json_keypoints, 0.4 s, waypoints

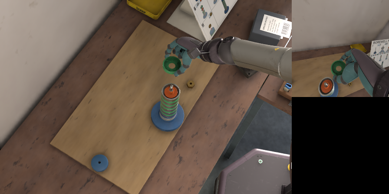R 555 -165 288, 41 29 -87, 58 -81 0, 36, tips 15 10 124, 16 77 126, 6 45 63, -10 43 56, -22 41 51. Camera 515 514 1500, 7 -41 -91, -98 -20 1
{"arm": {"points": [506.6, -199.3, 391.7, 539.2, -142.2, 287.5, 571.6, -187.6, 287.7], "thumb": [15.0, 9.9, 124.3], "index": [15.5, 76.9, 125.7], "middle": [6.2, 44.5, 62.8], "ring": [-10.0, 43.2, 55.8], "little": [-21.7, 41.5, 51.3]}}

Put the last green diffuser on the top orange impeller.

{"arm": {"points": [499.0, -142.4, 392.6, 532.7, -88.2, 289.0, 558.7, -119.8, 288.9], "thumb": [15.7, 22.3, 123.5], "index": [16.5, 65.3, 124.1], "middle": [6.2, 44.5, 62.7], "ring": [-10.4, 42.6, 55.9], "little": [-21.1, 41.0, 51.7]}}
